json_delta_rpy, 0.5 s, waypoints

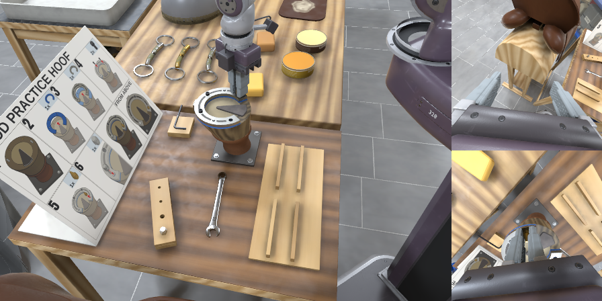R 233 -494 153, 0 0 -100, -22 97 0, 12. L 358 202 297, 69 -28 -67, -37 -93 0, 94. Base. Camera 590 100 699, -31 -60 -74, -86 51 -5

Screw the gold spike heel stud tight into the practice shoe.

{"right": {"position": {"x": 0.5, "y": -0.8, "z": 0.1}, "rotation": {"roll": 0.2, "pitch": 0.1, "yaw": -13.2}, "grip": 0.00}, "left": {"position": {"x": -0.2, "y": -0.1, "z": 0.1}, "rotation": {"roll": 0.0, "pitch": 0.1, "yaw": 0.0}}}
